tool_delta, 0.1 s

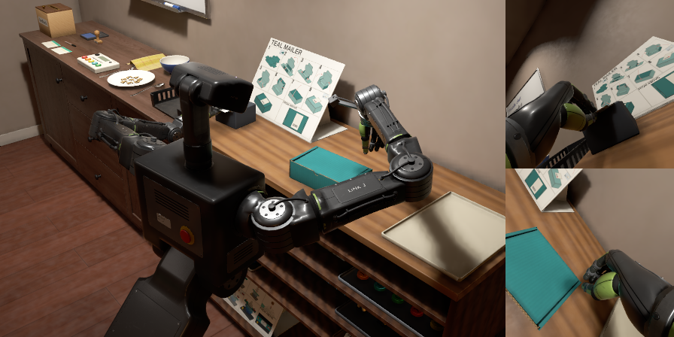R 333 733 1386, 0 100 -1, 43 0 90, 4, tips 15 38 124, 21 56 125, 4 57 125, -12 57 121, -27 59 109. L -133 799 1837, 67 34 66, -24 94 -24, 0, tips 15 -40 124, 21 -52 125, 4 -52 125, -12 -50 122, -27 -49 109. Base. Camera 878, 0 50 87, 100 1 0

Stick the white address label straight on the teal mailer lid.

R500500500500500500501t500500500i500500500m500500500r500500500l500500500 L500493495500500500500t501486495i499509496m500505498r500504499l500500500 B500500500
